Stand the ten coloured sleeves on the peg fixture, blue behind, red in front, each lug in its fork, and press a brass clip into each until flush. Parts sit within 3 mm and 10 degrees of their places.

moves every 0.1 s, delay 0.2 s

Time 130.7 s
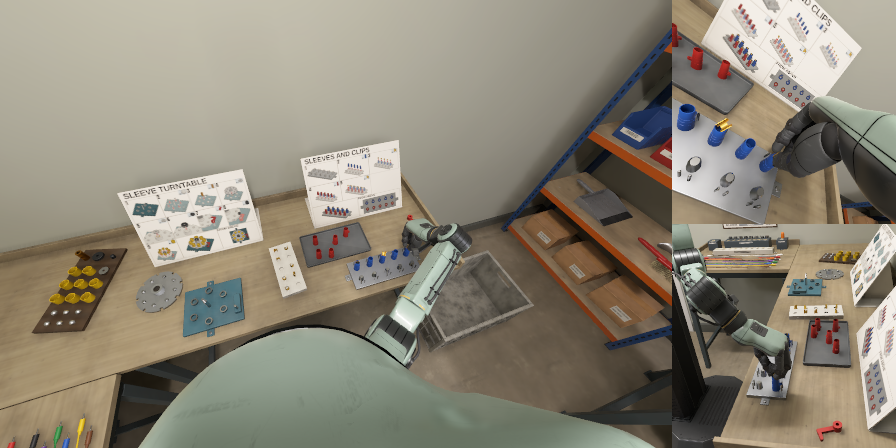C551 R570700383498600505477494597000t520545649i531564650m508563651r487550575e529650285 E483552

hold
hold
Ri500501500m500501500
hold
hold
Ri500501500m500501500
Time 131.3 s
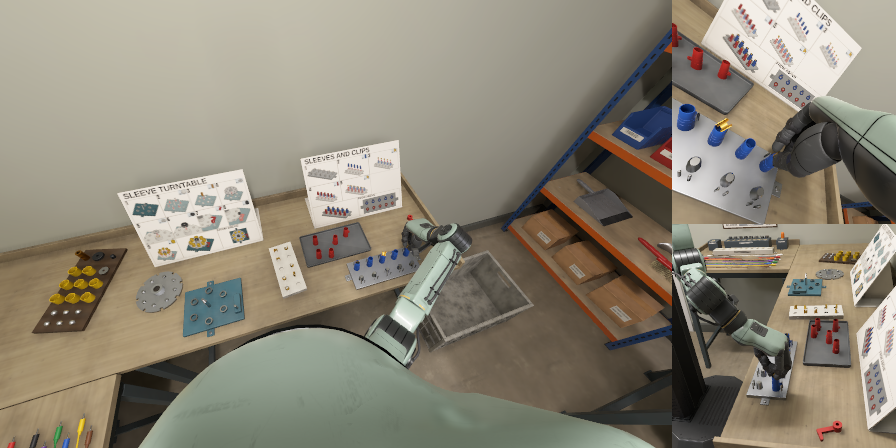C551 R570700383498600505477494597000t520546649i531565650m508564651r487550575e529650285 E483552

hold
Ri500501500
Ri500501500m500501500
hold
Ri500501500
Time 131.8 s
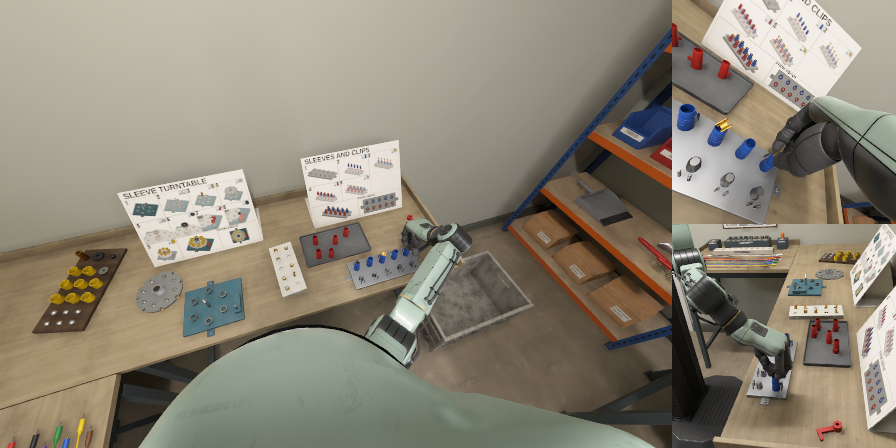C551 R570700383498600505477494597001t520546649i531567650m508565651r487550575e529650285 E483552

Rm500501500
Ri500501500
Rm500501500
Ri500501500m500501500
hold
Ri500501500m500501500
hold
R500500499i500501500m500501500
R500499499
R500497499i500501500m500501500
R500493500501500500500
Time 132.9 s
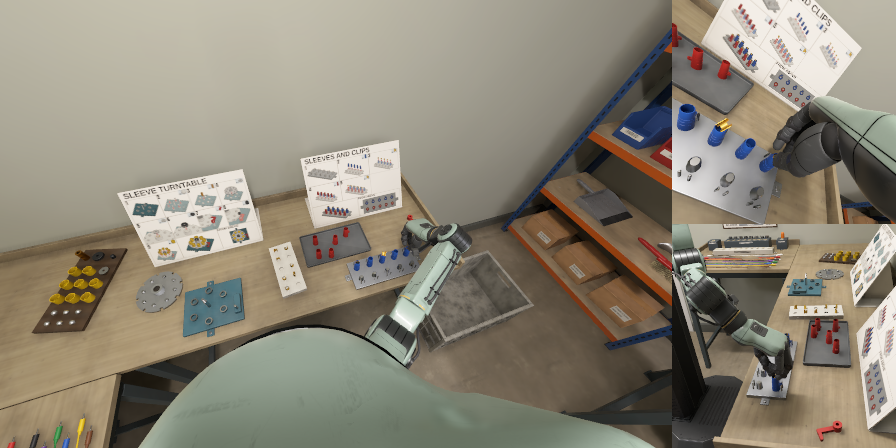C551 R570700383498600505477494597003t520546649i531569650m508568651r487550575e529650285 E483552

R499491502502500500500i500501500m500501500
R499494504504500501500
R499498506505500501500i500501500m500501500
R500503505505500501500
R499505503i500501500m500501500
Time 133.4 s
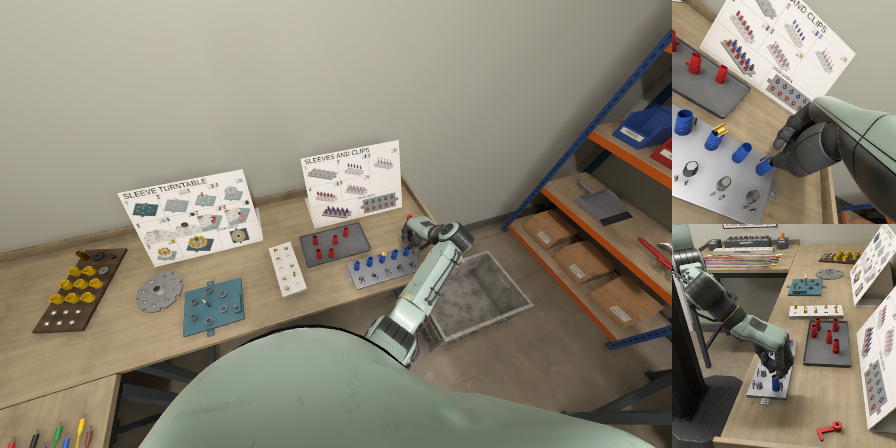C551 R570697384498600509477491597005t520546649i531570650m508569651r487550575e529651284 E483552

R499506501501500500500
R500505501i500501500m500501500
R500505500
R500503500i500501500m500501500
hold
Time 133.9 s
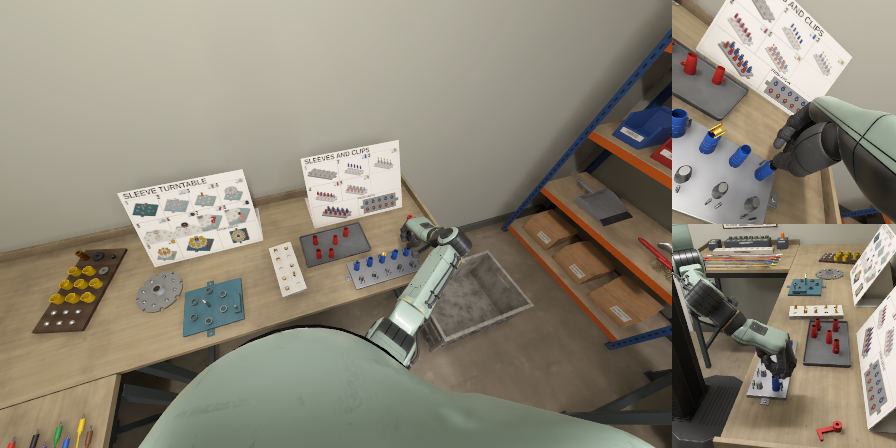C551 R570699386497599513477486596006t520546649i531572650m508570651r487550575e529651284 E483552

Rt500499500i500501500m500501500
hold
Ri500501500m500501500
hold
Ri500501500m500501500
hold
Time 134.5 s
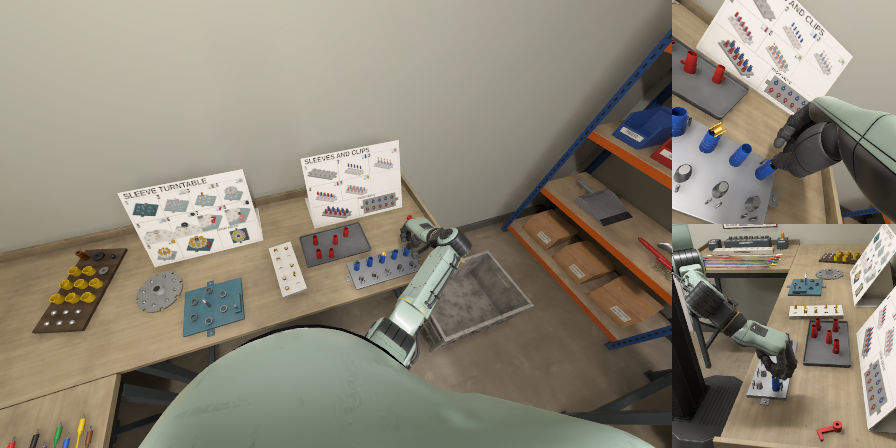C551 R570700386497599513477486596007t520546649i531573650m508572651r487550575e529651284 E483552

R500498500i500501500m500501500
R500495500i500501500
R500492500i500502500m500501500
R500491500
R500491500m500501500
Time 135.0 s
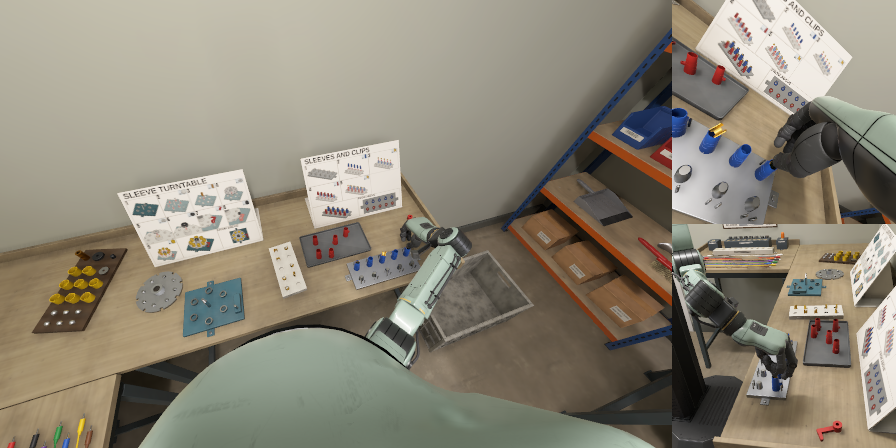C551 R570698386497599513477486596009t520546649i531575650m508573651r487550575e529651284 E483552

R500493500
Rm500501500
hold
Ri499500500m500501500
hold
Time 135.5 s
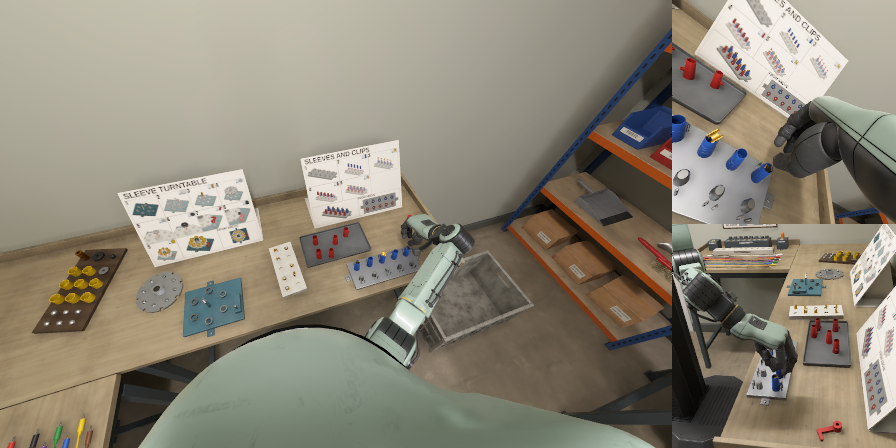C551 R570695386497599513477486596010t520546649i531576650m508575651r487550575e529651284 E483552

hold
Rt500494501i500507502m499497497
Rt499476503i497519503m498483483r500500501
Rt499459502i493538501m499475460r500499502
Rt501455499i494538498m500483449r500499504
Rt501465496i494528496m501494462r500499504
Rt501479496i495513496
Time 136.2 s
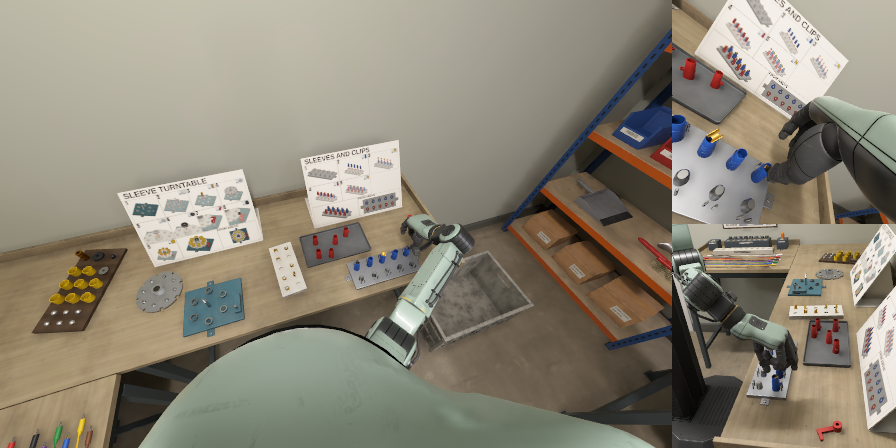C551 R570695386497599513477486596044t519515652i526605653m507552621r487549577e529651284 E483552

Rt500490497m501500494
Rm500501496
Rt499503501i499498501
R498499500500498499500t499507501i499494500m500501498
R497498500499497499500t500509501i500491501
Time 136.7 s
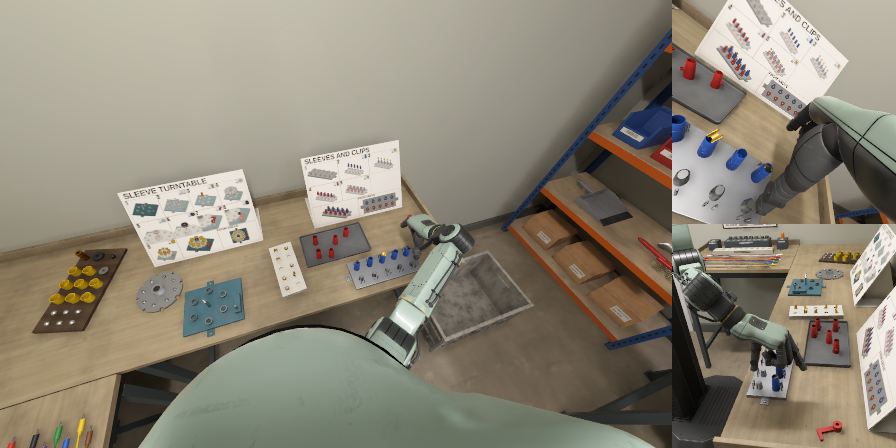C551 R570695386497599513477486596081t520487647i520623649m508552591r487548580e529651284 E483552

R497497499499497500500t500510500i500490500
R497498499499496500500t500510500i500490500
R497498499499496499500t500511500i500490500
R496498499499495499500t500510500i500490496
R494499499498493499500t500510495i500490490
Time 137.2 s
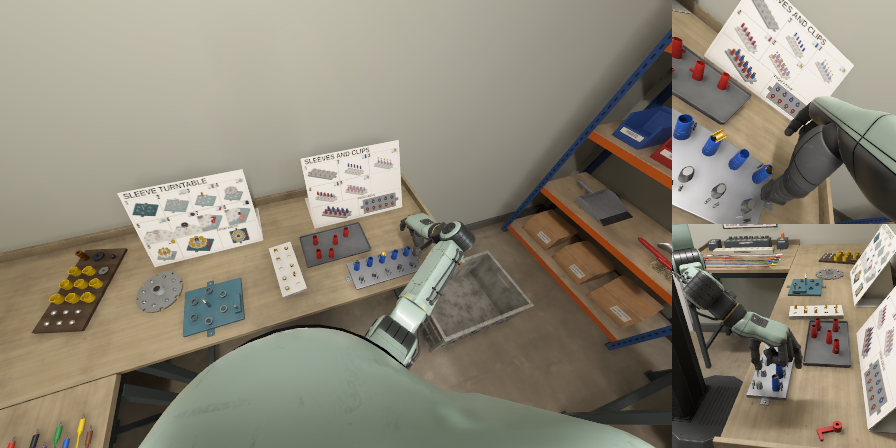C551 R568694385497599512471488595059t519502649i520608650m508552590r487548580e529650285 E483552

R493499499498491499500t501511488i501490485
R492500499498490498500t502510484i502491485
R492500498497490498500i502491490
R492500497497489499500t501506491i502491496
R491499497498488499500t501508495i502490499
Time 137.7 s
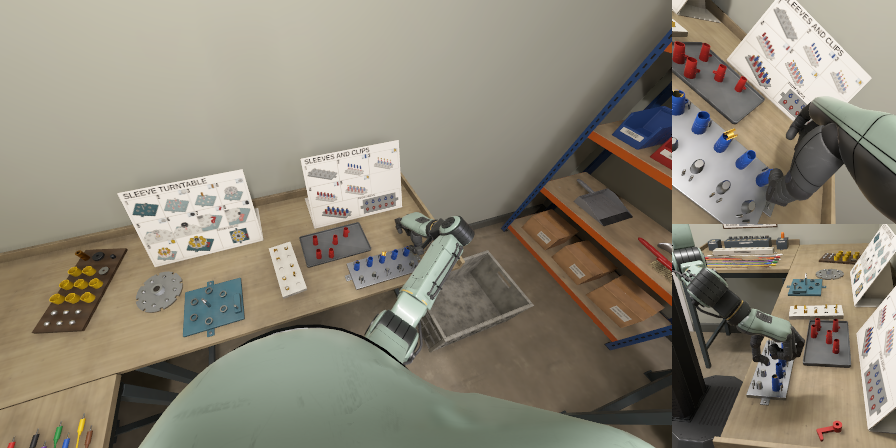C551 R565694384499600508456492590032t521520635i521590633m508552590r487548580e530649287 E483552

R490500497498487499500t501510497i501495500
R489501497498486499500t500509499i500496500
R489500497498486499500
R489500497498486499500t500501500
R489501496498486499500t500501500
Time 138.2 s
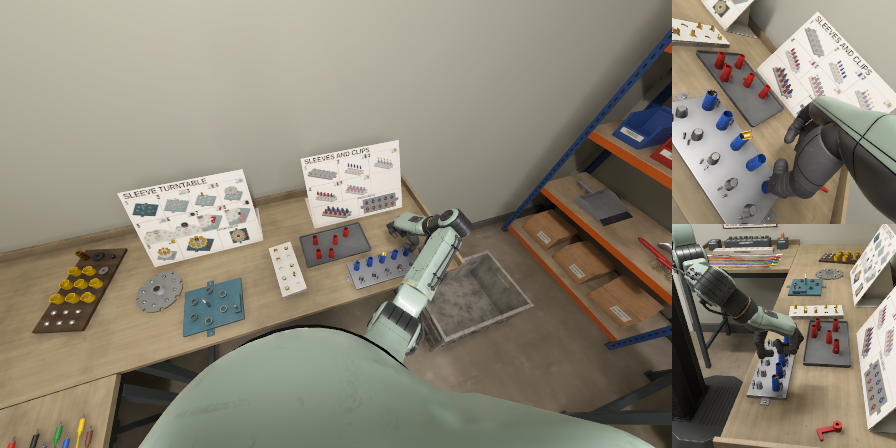C551 R559694383500600504436497576016t522531629i523580631m508552590r487548580e532646291 E483552

R489501496498486499500t500498500i500499500
R489500497499487500500t500499499i500498499m500500498r500500498
R489501497499487500500t501500500i500499500m500501500r500500499
R490501496499486500500t500502500i500499500m500500499r500500499
R490501496499487501500t500502500m500500498r500500498
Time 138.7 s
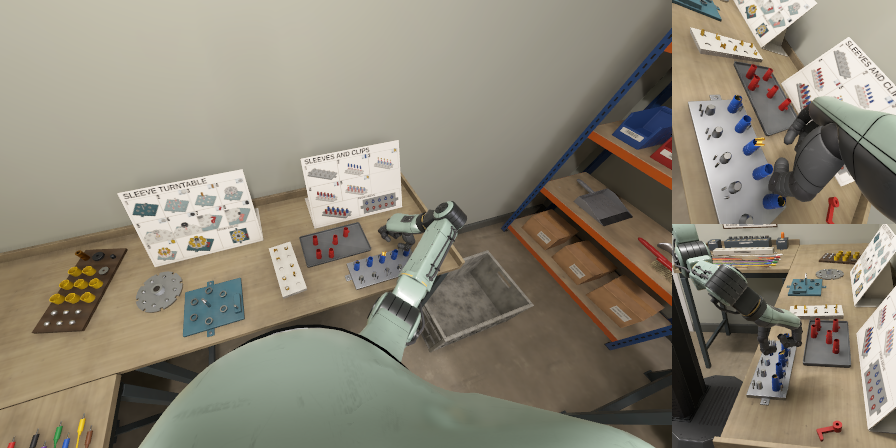C551 R553694381501600502418500557014t522532628i523578630m508552589r487548579e532643296 E483552

R491502497499489501500i500501500m500500501r500500501
R492503497500490501500t500501500i500501500
R492503497500490501500
R492503497500490500500
R494503498500492500500
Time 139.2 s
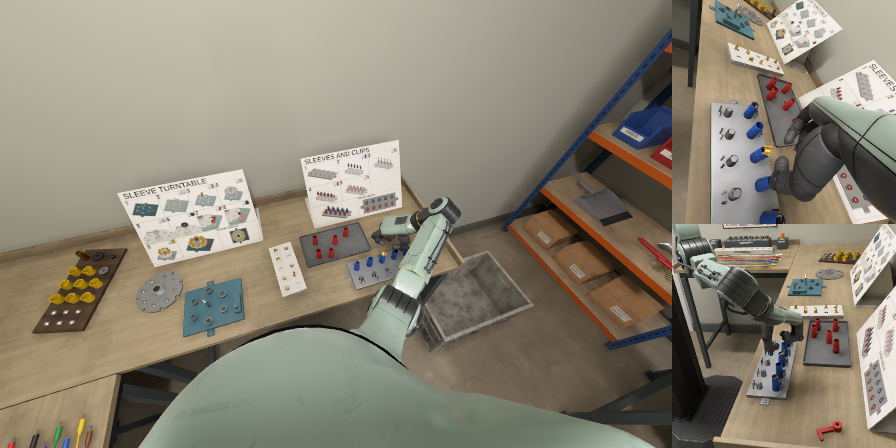C551 R548696379500600501407499537013t522534629i523579631m508552589r487548579e532641299 E483552

R496504498499495501500
R498505499
R499505500500498500500
R499505500
R499505500500499500500
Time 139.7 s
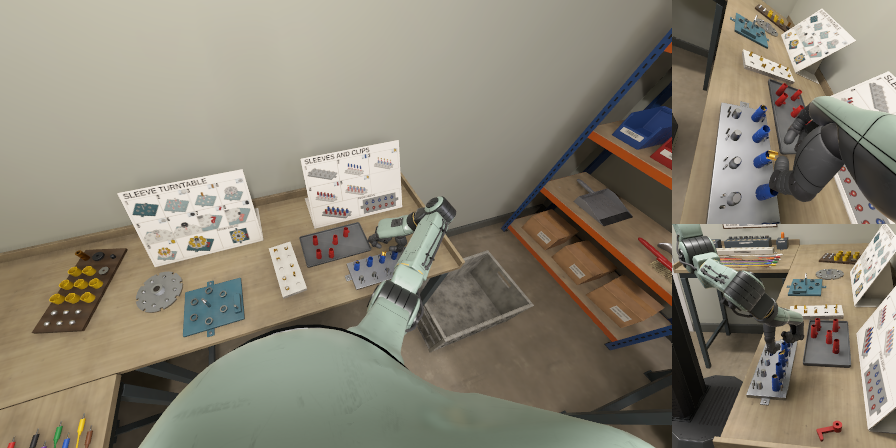C551 R546698378499600500404499527012t522534629i523579631m508553590r487548580e532639301 E483552

R499504499
hold
hold
hold
R500505499
R500510499
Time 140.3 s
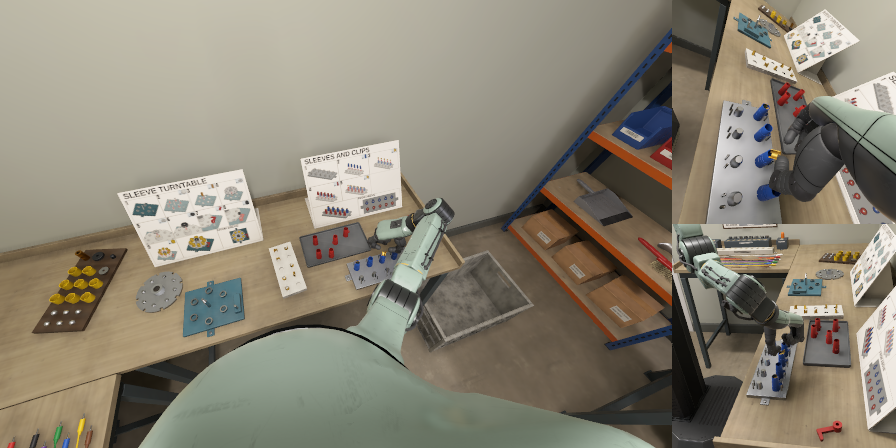C551 R545700378499600501403499525012t522534629i523579631m508553590r487548580e532639302 E483552

R500512499
R501510500
R501509500
R500507500
R499504500
